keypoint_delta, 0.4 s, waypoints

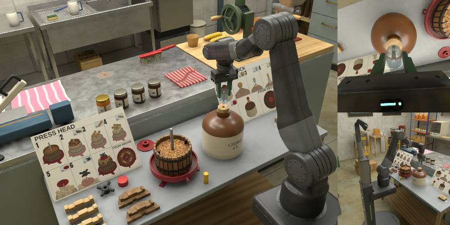R 198 756 1271, 0 100 0, -95 0 -32, 39. Base. Camera 1828, -4 55 83, 100 7 0

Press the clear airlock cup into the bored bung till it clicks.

R500521499489501498508501504 B500500500
